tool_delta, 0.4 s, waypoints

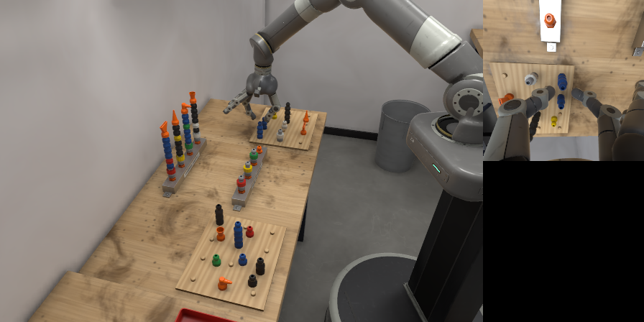R 54 740 1285, -5 100 1, -96 -5 29, 30, tips 0 -28 176, 30 125 157, 0 25 178, -30 124 157. Base. Camera 840, -1 60 80, 100 2 0

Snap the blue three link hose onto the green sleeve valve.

R500499531500500500501t500499500i500500500m500500500r500500500 B500500500
